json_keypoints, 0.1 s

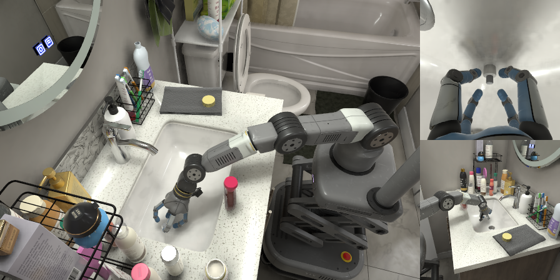R 573 345 43, 34 46 -82, -24 89 40, 44, tips 0 -29 123, 29 0 123, 0 29 123, -29 0 123. Camera 323 644 898, 19 -60 -78, -97 -26 -3
{"arm": {"points": [532.9, 290.0, 141.1, 580.8, 316.8, 29.6, 565.5, 373.9, 55.4], "thumb": [0.0, -29.1, 123.1], "index": [28.8, 0.0, 123.0], "middle": [0.0, 28.8, 123.0], "ring": [-28.8, 0.0, 123.1]}}

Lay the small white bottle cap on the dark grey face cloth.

{"arm": {"points": [536.6, 294.4, 127.7, 584.6, 321.2, 16.2, 569.4, 378.5, 42.2], "thumb": [0.0, -29.3, 123.1], "index": [29.6, 0.0, 123.2], "middle": [0.0, 29.1, 122.8], "ring": [-29.1, 0.0, 123.1]}}
